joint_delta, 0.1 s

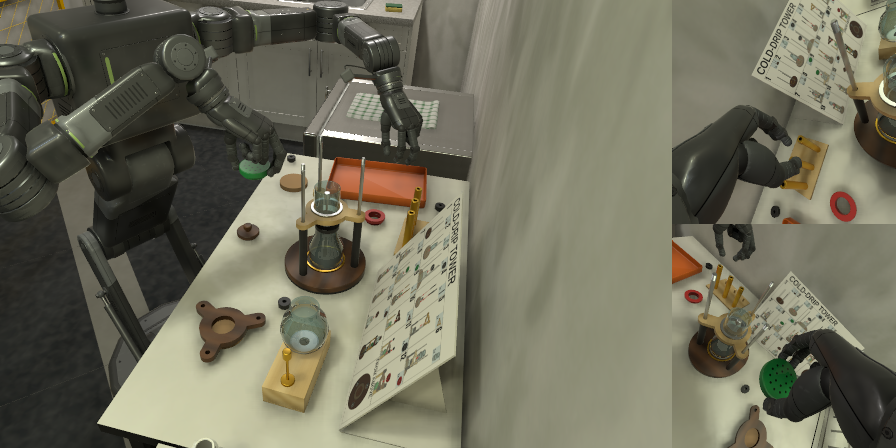R joints 83 25 -65 113 -113 86 -137, 419 13 336, -1 1 -100, 77 64 -1, 52, tips 18 14 125, 24 81 125, 3 80 125, -10 40 66, -21 39 60. L joints 86 77 -84 105 80 -56 16, 480 371 251, 0 0 -100, -97 26 0, 29, tips 23 -34 124, 22 -68 126, 4 -88 126, -10 -40 66, -21 -39 60. Torso joints 381. Base. Camera 1048 -465 803, -52 60 -61, 73 68 4

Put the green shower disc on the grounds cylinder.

R530413487438503499497485t500507500i500496500m500497500r500500500l500500500 L500500500501500500501501t500500500i500500499m500500500r500500500l500500500 B500500500
